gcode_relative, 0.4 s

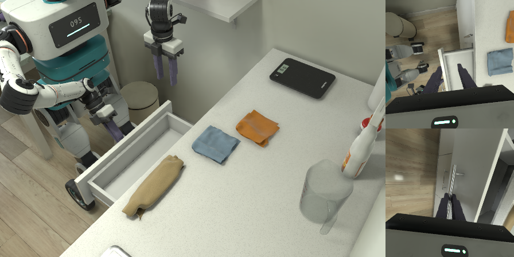R 415 -105 800, 59 3 -81, 81 3 59, 12. L 501 81 1049, 0 0 -100, 100 4 0, 50. Base. Camera 1202 -589 1837, -45 51 -74, 77 64 -3

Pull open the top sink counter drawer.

T1 G91 G1 X-10.6 Y-0.4 Z0.0 A0.0 B1.7 C0.0 S0.1
